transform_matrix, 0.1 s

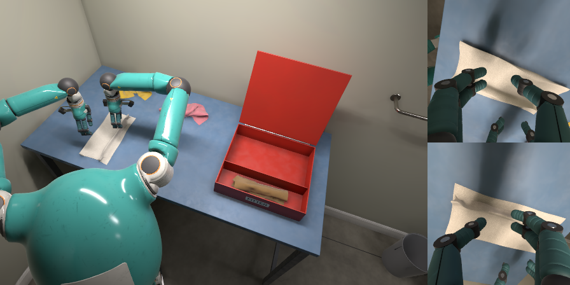R 508 -138 84, -1 4 -100, -97 25 2, 40, tips 0 -29 145, 12 28 147, -12 28 147. L 503 -5 86, -6 -4 -100, 96 -26 -5, 39, tips 0 29 145, 12 -27 147, -12 -28 146. Base. Camera -411 -204 1053, 55 -26 -79, -35 -94 7
right matrix: -0.253 -0.968 -0.011 0.508 -0.967 0.252 0.044 -0.138 -0.040 0.021 -0.999 0.084; gripper: 0.040; thumb: 0.000 -0.029 0.145; index: 0.012 0.028 0.147; middle: -0.012 0.028 0.147
left matrix: 0.257 0.965 -0.061 0.503 0.965 -0.259 -0.036 -0.005 -0.051 -0.050 -0.997 0.086; gripper: 0.039; thumb: 0.000 0.029 0.145; index: 0.012 -0.027 0.147; middle: -0.012 -0.028 0.146
base: 0.000 0.000 0.000

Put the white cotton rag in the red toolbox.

right matrix: -0.392 -0.920 0.003 0.500 -0.918 0.392 0.063 -0.124 -0.059 0.022 -0.998 0.082
left matrix: 0.397 0.916 -0.065 0.519 0.916 -0.400 -0.044 -0.011 -0.067 -0.042 -0.997 0.084; index: 0.012 -0.028 0.146
